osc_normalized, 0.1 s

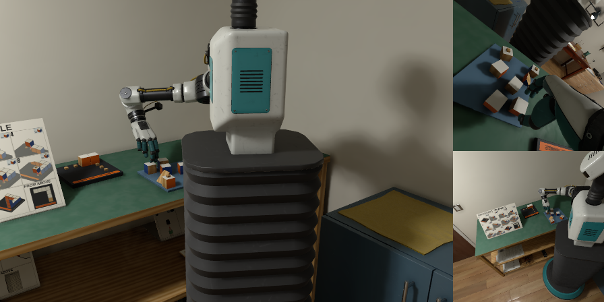R 266 -506 74, 0 0 -100, -46 89 0, 47, tips 15 16 124, 23 78 126, 6 77 125, -10 40 66, -21 39 59. Base. Camera 158 1110 639, -11 -94 -32, -99 11 1

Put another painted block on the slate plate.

[0.006, 0.004, -0.030, 0.000, 0.000, 0.000, 0.03, 0.000, 0.000, 0.000, 0.000, 0.000, 0.000, 0.000, 0.000, 0.000, 0.000, 0.000, 0.000, 0.000, 0.000, 0.000, 0.000, 0.000, 0.000]
